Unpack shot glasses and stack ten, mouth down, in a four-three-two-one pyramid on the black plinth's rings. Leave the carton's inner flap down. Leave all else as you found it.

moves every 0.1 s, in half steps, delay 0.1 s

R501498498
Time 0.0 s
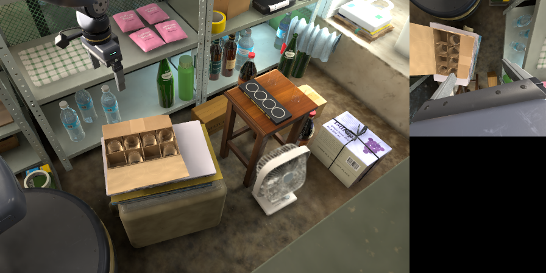C553 R440656417500600500430500571110e404537367

B496501500
B486504500
B473509500
B461513500
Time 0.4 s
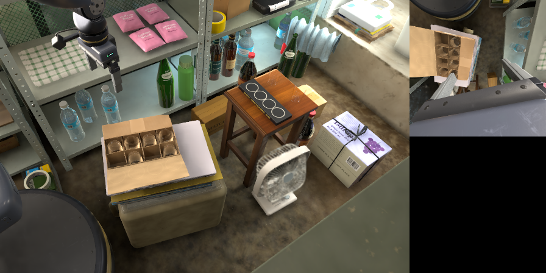C553 R437656415500600500430500571110e402537366

B451515500
B444517499
B442518499
B445517500
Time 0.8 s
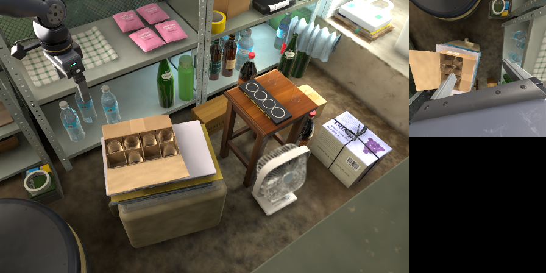C553 R416655404500600501430500572110e383537356

B449516500
B458513500
B468510500
B481506500
